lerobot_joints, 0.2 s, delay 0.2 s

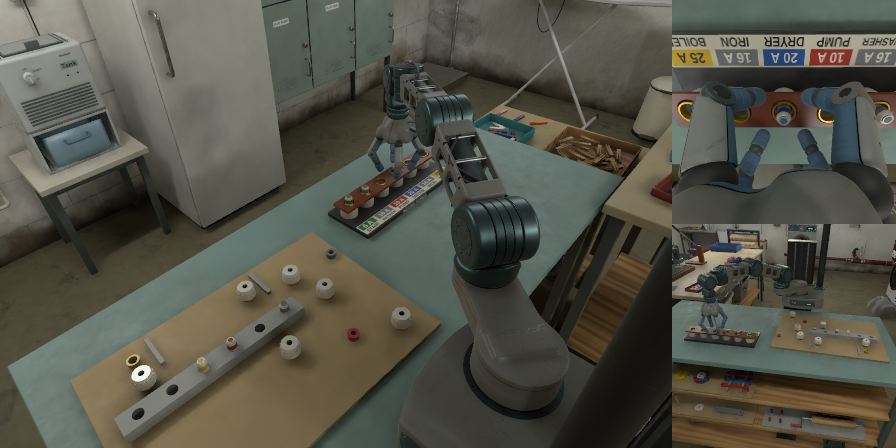R joints 40 -6 63 38 0 79 -79, 627 -416 75, 0 0 -100, 72 70 0, 66, tips 0 -43 157, 42 0 157, 0 42 157, -42 0 157. Torso joints 578. Base. Camera -34 474 771, 56 -54 -64, -72 -69 -4
{"j1.pos": 40.5, "j2.pos": -5.5, "j3.pos": 63.0, "j4.pos": 38.2, "j5.pos": 0.0, "j6.pos": 78.8, "j7.pos": -79.2, "grip.pos": 41, "thumb_x.pos": 0.0, "thumb_y.pos": -43.4, "thumb_z.pos": 157.5, "index_x.pos": 42.2, "index_y.pos": 0.0, "index_z.pos": 157.2, "middle_x.pos": 0.0, "middle_y.pos": 42.0, "middle_z.pos": 157.1, "ring_x.pos": -42.2, "ring_y.pos": 0.0, "ring_z.pos": 157.3, "t1.pos": 578.3, "forward.pos": 0.0, "left.pos": 0.0, "turn_left.pos": 0.0}

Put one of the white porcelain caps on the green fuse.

{"j1.pos": 40.4, "j2.pos": -5.7, "j3.pos": 61.5, "j4.pos": 39.1, "j5.pos": 0.1, "j6.pos": 79.4, "j7.pos": -79.0, "grip.pos": 45, "thumb_x.pos": 0.0, "thumb_y.pos": -45.4, "thumb_z.pos": 157.5, "index_x.pos": 44.4, "index_y.pos": 0.0, "index_z.pos": 157.2, "middle_x.pos": 0.0, "middle_y.pos": 44.6, "middle_z.pos": 157.1, "ring_x.pos": -45.1, "ring_y.pos": 0.0, "ring_z.pos": 157.4, "t1.pos": 578.4, "forward.pos": 0.0, "left.pos": 0.0, "turn_left.pos": 0.0}
